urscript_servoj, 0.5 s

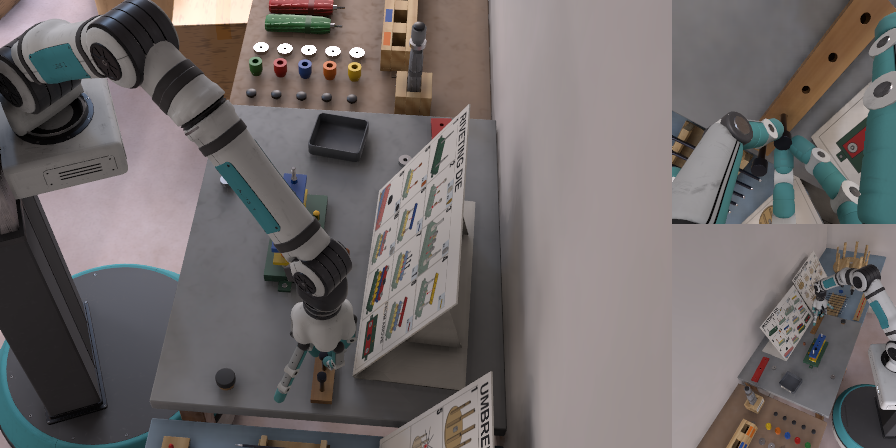R joints 57 48 85 0 47 -16, 399 -511 64, 0 0 -100, 75 -66 0, 10, tips 0 -15 146, 102 -33 139, 7 10 146, -8 10 147, -102 -33 138. Torso joints 686. Base. Camera 191 -1216 1346, 19 59 -79, 95 -31 0
servoj([0.9862, 0.8338, 1.4800, 0.0055, 0.8265, -0.2719])
rq_move(238)
set_thumb([0.000, -0.015, 0.146])
set_index([0.102, -0.033, 0.139])
set_middle([0.007, 0.010, 0.146])
set_ring([-0.008, 0.010, 0.147])
set_little([-0.102, -0.033, 0.138])
set_torso([0.686])
set_base([0.000, 0.000, 0.0000])

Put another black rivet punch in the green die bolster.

servoj([0.9643, 0.7472, 1.5224, 0.0048, 0.8706, -0.2580])
rq_move(255)
set_thumb([0.000, -0.002, 0.139])
set_index([0.099, -0.032, 0.139])
set_middle([0.001, 0.002, 0.141])
set_ring([-0.002, 0.002, 0.141])
set_little([-0.093, -0.030, 0.144])
